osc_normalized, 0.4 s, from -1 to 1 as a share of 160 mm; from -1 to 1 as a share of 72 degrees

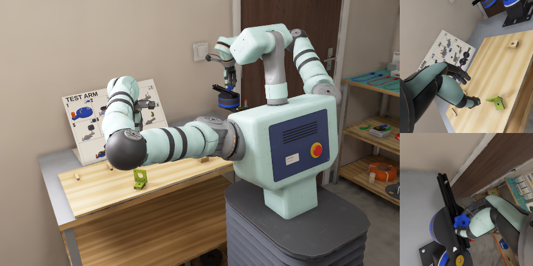R 570 -164 233, -9 18 -98, 48 -85 -20, 26, tips 12 20 104, 18 59 105, 3 59 105. L 339 363 231, 0 0 -100, -91 42 0, 42, tips 13 -12 105, 20 -66 105, 5 -67 105. Base. Camera -697 695 692, 80 -44 -41, -50 -86 -5

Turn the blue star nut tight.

[-0.005, -0.008, 0.002, -0.001, 0.003, -0.662, 0.69, 0.000, -0.033, 0.007, 0.005, 0.027, 0.008, -0.003, 0.014, 0.001, 0.000, 0.000, 0.000, 0.000, 0.000, 0.000, -0.06, 0.000, 0.000, 0.000, 0.000, 0.000, 0.000, 0.000, 0.000, 0.000, 0.000, 0.000, 0.000]
